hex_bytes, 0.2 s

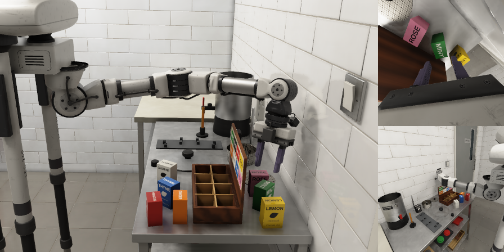R 241 465 973, -14 98 -15, 78 1 -63, 50. Base. Camera 607, 1 34 94, 100 -2 0

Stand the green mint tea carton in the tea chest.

8318008E67EE7F17F18B6800800800
